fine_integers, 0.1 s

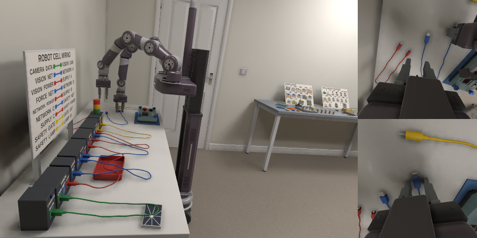R 393 -151 812, 1 0 -100, -94 -33 -1, 34. L 500 -32 938, -1 0 -100, -97 -22 1, 35. Base. Camera 236 1597 1322, -17 -94 -29, -98 14 12
39327,-15129,81226,-25569,18136,-106,3448,49997,-3210,93819,24540,-19530,-89,3512,0,0,0

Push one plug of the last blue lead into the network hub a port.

39323,-15141,81189,-25562,18135,-121,3449,50013,-3210,93803,24539,-19528,-97,3512,-7,-16,-3
